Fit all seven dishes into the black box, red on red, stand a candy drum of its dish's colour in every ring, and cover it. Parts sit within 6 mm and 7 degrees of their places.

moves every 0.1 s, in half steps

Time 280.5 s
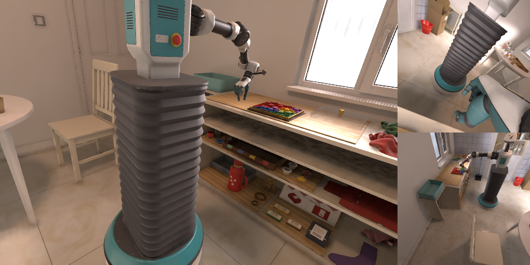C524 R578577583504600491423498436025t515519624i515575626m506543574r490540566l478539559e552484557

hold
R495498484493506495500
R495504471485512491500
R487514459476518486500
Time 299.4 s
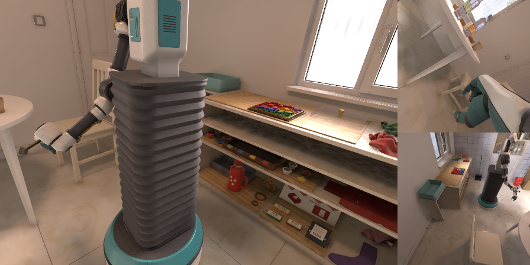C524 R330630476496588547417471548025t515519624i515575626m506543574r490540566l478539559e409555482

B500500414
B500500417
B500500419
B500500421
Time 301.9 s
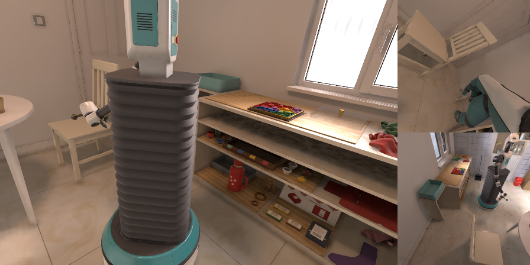C524 R359629562528588538469471590025t515519624i515575626m506543574r490540566l478539559e422555516

B528476463
B531473457
B535469452
B538466448
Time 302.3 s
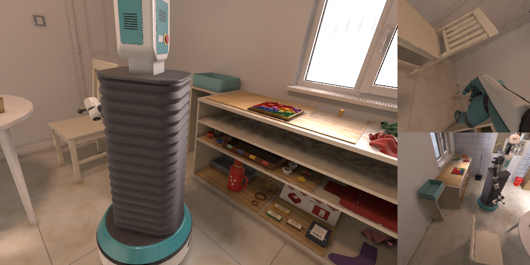C524 R358630589533588534482471594025t515519624i515575626m506543574r490540566l478539559e415555531

B542462442
B544460439
B547457435
B549455433
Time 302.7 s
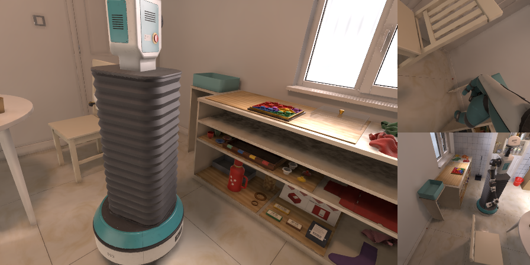C524 R363630623539588527500471596025t515519624i515575626m506543574r490540566l478539559e409555555

B550454431
B551453429
B551453428
B551453429
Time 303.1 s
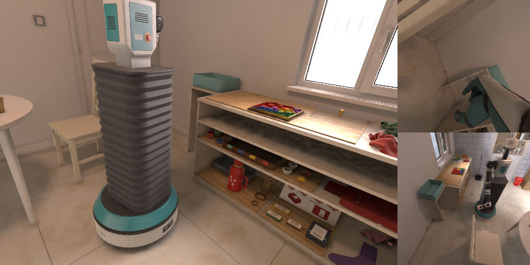C524 R376630661544588518520471594025t515519624i515575626m506543574r490540566l478539559e407555584

B551453429
B551453430
B550454431
B548456434
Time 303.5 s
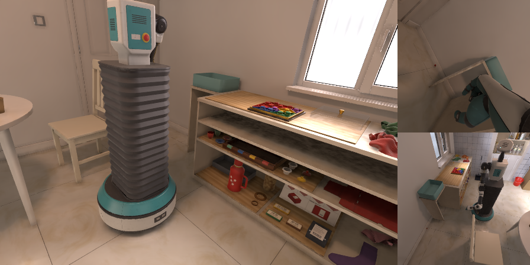C524 R396630694546588509538471588025t515519624i515575626m506543574r490540566l478539559e411555613

B546459437
B544460440
B541463444
B537467449
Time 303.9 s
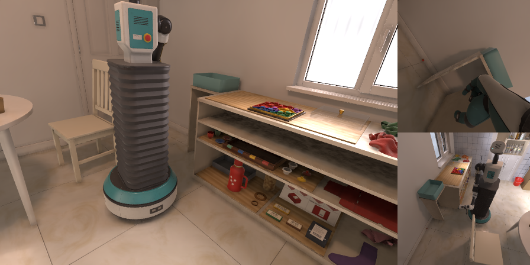C524 R418630718547588501553471580025t515519624i515575626m506543574r490540566l478539559e419555636

B534470454
B530474459
B526478464
B521482471
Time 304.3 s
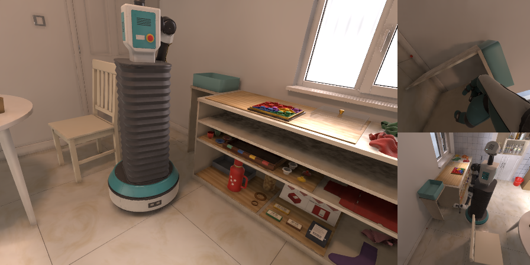C524 R435630732547588495562471573025t515519624i515575626m506543574r490540566l478539559e427555652

B516486478
B512490485
B507494491
hold
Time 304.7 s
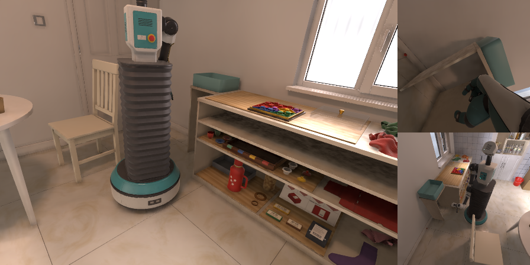C524 R441630737547588493565471570025t515519624i515575626m506543574r490540566l478539559e430555658

B504497501
B510494503
B517489504
B523484505
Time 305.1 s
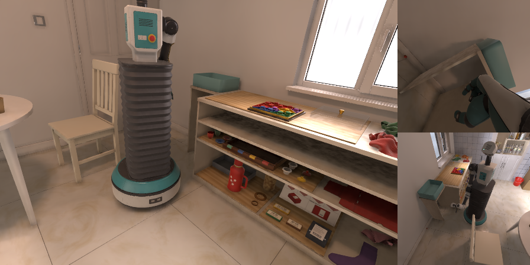C524 R441629742547588494564471571025t515519624i515575626m506543574r490540566l478539559e431555662

B530480507
B535477508
B539474509
B543471509
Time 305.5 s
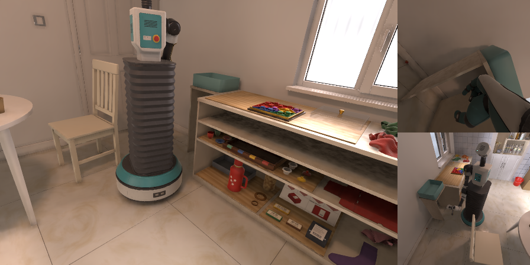C524 R441630761547588495562471573025t515519624i515575626m506543574r490540566l478539559e432555680

B547469510
B550468511
B552466512
B553465512
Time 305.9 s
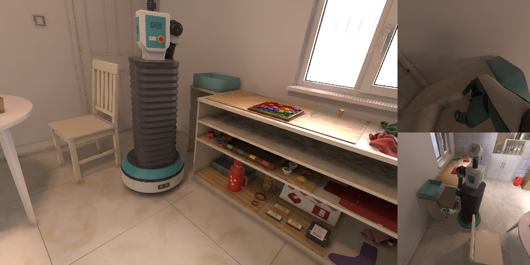C524 R439630787547588497560471575025t515519624i515575626m506543574r490540566l478539559e433555705

B554464512
B553465512
B553465512
B551467512
